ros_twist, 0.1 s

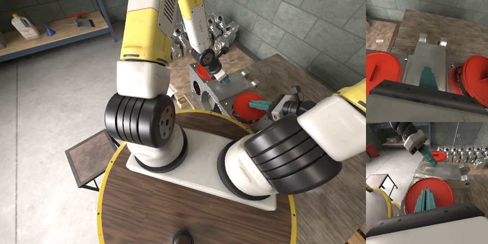R 433 -185 830, 45 67 -58, 87 -48 12, 3. L 576 -52 809, 38 -52 -76, -81 -59 0, 0. Camera -71 17 1386, 50 14 -86, 26 -96 0

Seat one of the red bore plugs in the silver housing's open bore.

right_twist: {linear: {x: -0.017, y: 0.026, z: -0.026}, angular: {x: 0.00, y: 0.00, z: 0.00}}
right_gripper: {position: 0.000}
left_twist: {linear: {x: 0.000, y: 0.000, z: 0.000}, angular: {x: 0.00, y: 0.00, z: 0.00}}
left_gripper: {position: 0.000}
